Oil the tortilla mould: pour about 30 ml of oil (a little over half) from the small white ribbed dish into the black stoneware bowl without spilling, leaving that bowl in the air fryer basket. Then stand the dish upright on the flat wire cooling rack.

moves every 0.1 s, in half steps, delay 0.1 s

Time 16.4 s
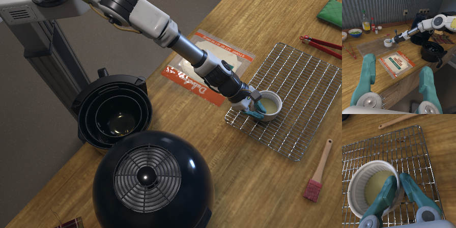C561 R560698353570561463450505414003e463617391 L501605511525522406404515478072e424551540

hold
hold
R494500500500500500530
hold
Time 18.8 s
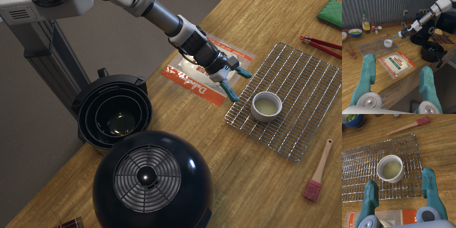C561 R542673362570561463450505413072e452583381 L501605511524522406404515479072e424551541

hold
hold
hold
hold
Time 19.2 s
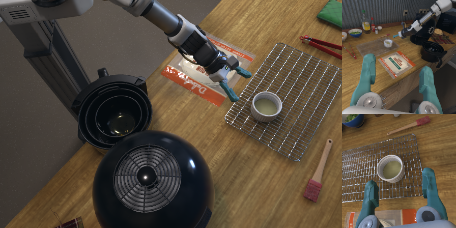C561 R542672363570561463450505413072e452583381 L501605511525522406404515479072e424551541

hold
hold
hold
hold
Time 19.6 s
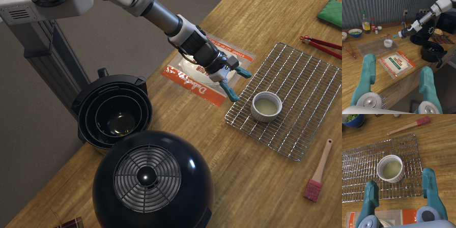C561 R542672363570561463450505413072e452583381 L501605511525522406404515479072e424551541

hold
hold
hold
hold
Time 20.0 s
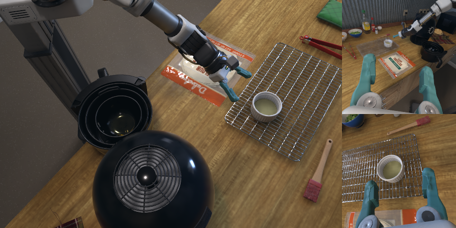C561 R542672363570561463450505413072e452583381 L501605511525522406404515479072e424551541

hold
hold
hold
hold
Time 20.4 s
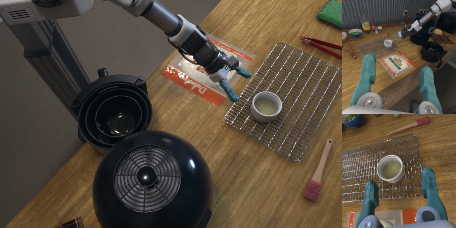C561 R542672363570561463450505413072e452583381 L501605511525522406404515479072e424551541

done
